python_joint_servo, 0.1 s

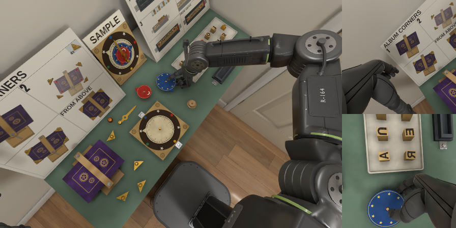R joints 95 70 -118 100 90 -56 165, 505 -347 29, 54 51 -67, -49 -46 -74, 29, tips 13 19 104, 20 60 106, 5 60 105, -8 34 56, -18 33 50. L joints 123 58 -112 116 76 -68 61, 524 222 255, 0 0 -100, -100 0 0, 81, tips 13 10 103, 18 -89 104, 3 -90 105, -11 -90 102, -24 -88 86. Torso joints 681. Base. Camera 347 -50 685, 11 -26 -96, -78 -62 8
right.servo_j([1.650, 1.221, -2.055, 1.741, 1.573, -0.975, 2.888])
right.gripper.move(0.029)
right.move_thumb(0.013, 0.019, 0.104)
right.move_index(0.020, 0.060, 0.106)
right.move_middle(0.005, 0.060, 0.105)
right.move_ring(-0.008, 0.034, 0.056)
right.move_little(-0.018, 0.033, 0.050)
left.servo_j([2.138, 1.011, -1.950, 2.024, 1.325, -1.193, 1.068])
left.gripper.move(0.081)
left.move_thumb(0.013, 0.010, 0.103)
left.move_index(0.018, -0.089, 0.104)
left.move_middle(0.003, -0.090, 0.105)
left.move_ring(-0.011, -0.090, 0.102)
left.move_little(-0.024, -0.088, 0.086)
torso.move(0.681)
base.move(0.000, 0.000, 0.000)

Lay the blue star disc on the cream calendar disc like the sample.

right.servo_j([1.629, 1.262, -2.040, 1.759, 1.585, -0.889, 2.854])
right.move_index(0.020, 0.061, 0.106)
right.move_middle(0.005, 0.061, 0.105)
right.move_ring(-0.008, 0.033, 0.055)
right.move_little(-0.017, 0.033, 0.051)
